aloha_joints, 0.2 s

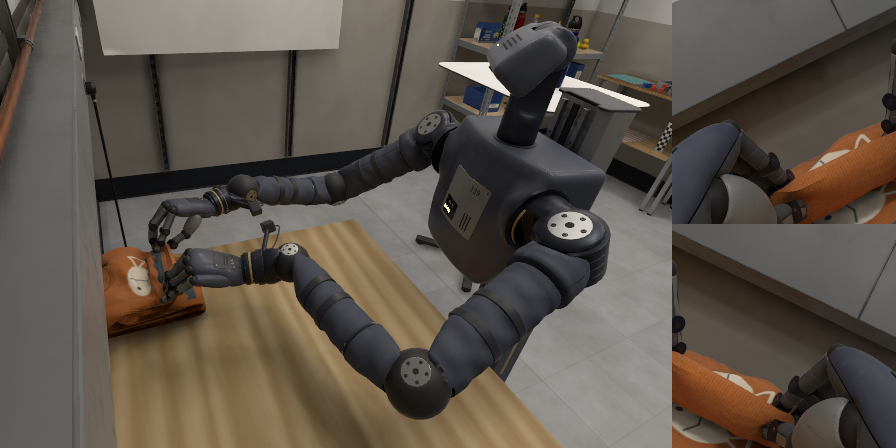R joints 41 27 -33 86 43 -25 11, 724 -111 84, 58 45 -68, 68 20 71, 0, tips 19 38 124, 22 55 127, 2 50 126, -12 47 122, -27 49 109. L joints 64 21 -79 93 -16 -66 95, 697 8 85, 72 -15 -68, -70 -10 -71, 1, tips 19 -35 124, 22 -54 127, 3 -48 126, -12 -47 121, -32 -67 113. Torso joints 550. Base. Camera 617 632 637, -28 -78 -55, -96 27 11
[1.117, 0.365, -1.373, 1.614, -0.274, -1.145, 1.657, 0.01, 0.019, -0.035, 0.124, 0.022, -0.054, 0.127, 0.003, -0.048, 0.126, -0.012, -0.047, 0.121, -0.032, -0.067, 0.113, 0.716, 0.469, -0.580, 1.506, 0.744, -0.442, 0.192, 0.00, 0.019, 0.038, 0.124, 0.022, 0.055, 0.127, 0.002, 0.050, 0.126, -0.012, 0.047, 0.122, -0.027, 0.049, 0.109, 0.550, 0.000, 0.000, 0.000]

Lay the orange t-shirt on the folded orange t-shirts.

[1.113, 0.368, -1.362, 1.640, -0.214, -1.168, 1.632, 0.00, 0.022, -0.076, 0.100, 0.018, -0.027, 0.113, 0.006, -0.035, 0.118, -0.012, -0.047, 0.121, -0.032, -0.067, 0.113, 0.708, 0.479, -0.571, 1.537, 0.734, -0.515, 0.222, 0.00, 0.022, 0.082, 0.098, 0.018, 0.023, 0.111, 0.005, 0.038, 0.119, -0.013, 0.047, 0.122, -0.028, 0.050, 0.109, 0.550, 0.000, 0.000, 0.001]
